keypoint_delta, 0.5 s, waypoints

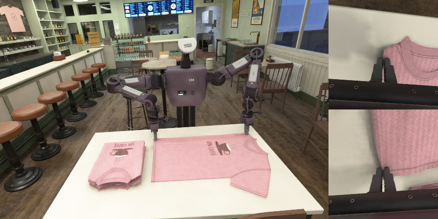R -108 727 1101, 0 99 -14, 1 -14 -99, 4. L 525 727 1109, 0 99 -14, 1 -14 -99, 4. Base. Camera 752, -3 42 91, 100 7 0

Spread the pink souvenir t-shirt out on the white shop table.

R500500498500500495500502504 L501501497499500506499499497 B483499500
